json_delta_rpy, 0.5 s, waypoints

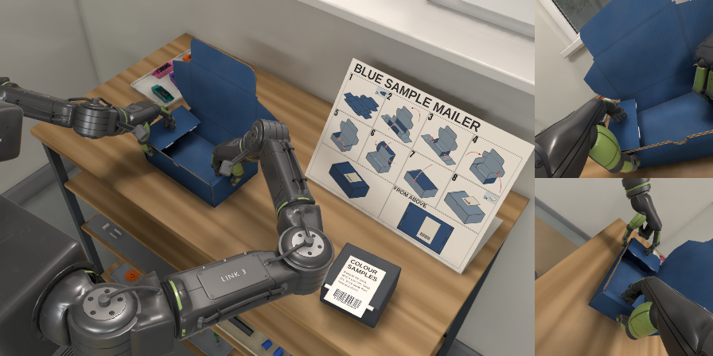R 532 -68 47, 1 2 -100, 18 98 2, 11, tips 15 39 122, 22 64 123, 6 65 122, -10 43 56, -22 41 51. L 532 134 79, 27 -9 -96, -96 -9 -26, 67, tips 15 -5 124, 24 -88 126, 6 -87 125, -10 -40 66, -21 -39 60. Base. Camera -162 -612 999, 57 37 -73, 54 -84 0

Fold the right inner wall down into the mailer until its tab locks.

{"right": {"position": {"x": -1.1, "y": 1.3, "z": 0.4}, "rotation": {"roll": -3.5, "pitch": -19.0, "yaw": 0.3}, "grip": 0.00, "thumb": {"thumb_x": 6.0, "thumb_y": 34.7, "thumb_z": -20.4}, "index": {"index_x": -1.0, "index_y": -11.8, "index_z": -3.2}, "middle": {"middle_x": -1.1, "middle_y": -10.8, "middle_z": -4.7}, "ring": {"ring_x": 0.3, "ring_y": -0.4, "ring_z": 0.9}, "little": {"little_x": 0.6, "little_y": 0.0, "little_z": -0.1}}, "left": {"position": {"x": -1.4, "y": -0.1, "z": -10.0}, "rotation": {"roll": -0.3, "pitch": 1.8, "yaw": 0.0}, "grip": 0.68, "thumb": {"thumb_x": 0.0, "thumb_y": -0.3, "thumb_z": 0.0}, "index": {"index_x": -0.1, "index_y": 0.3, "index_z": -0.1}, "middle": {"middle_x": -1.0, "middle_y": 6.0, "middle_z": 1.0}, "ring": {"ring_x": 0.0, "ring_y": 0.0, "ring_z": -0.8}, "little": {"little_x": 0.2, "little_y": 0.0, "little_z": 0.1}}, "base": {"forward": -0.2, "left": 0.1, "turn_left": 0.0}}
